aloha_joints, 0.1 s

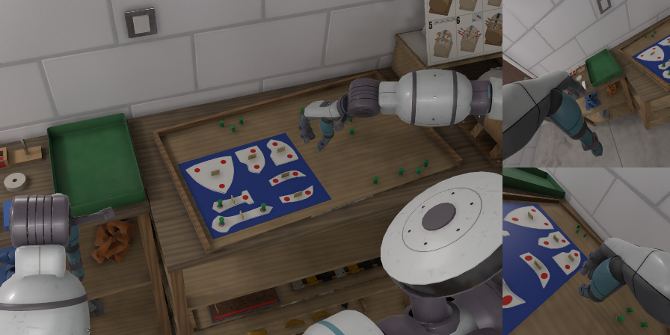R joints 148 51 -114 108 74 -50 46, 801 -179 82, 3 1 -100, 95 32 3, 22, tips 22 37 153, 34 79 155, 9 80 155. L joints 44 86 33 111 88 -95 19, 561 563 310, 0 0 -100, -100 0 0, 119, tips 21 14 152, 30 -130 154, 6 -130 154. Torso joints 294. Base. Camera -179 544 1221, 61 -32 -72, -45 -89 1
[0.768, 1.501, 0.578, 1.933, 1.542, -1.666, 0.325, 1.00, 0.021, 0.014, 0.152, 0.030, -0.130, 0.154, 0.006, -0.130, 0.154, 2.591, 0.898, -1.983, 1.890, 1.298, -0.880, 0.803, 0.19, 0.022, 0.037, 0.153, 0.034, 0.079, 0.155, 0.009, 0.080, 0.155, 0.294, 0.000, 0.000, 0.000]

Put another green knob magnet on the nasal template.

[0.768, 1.504, 0.578, 1.930, 1.544, -1.666, 0.324, 1.00, 0.021, 0.014, 0.152, 0.030, -0.130, 0.154, 0.006, -0.130, 0.154, 2.586, 0.916, -2.008, 1.851, 1.301, -0.857, 0.774, 0.19, 0.022, 0.037, 0.153, 0.033, 0.080, 0.155, 0.009, 0.080, 0.155, 0.293, 0.000, 0.000, 0.000]
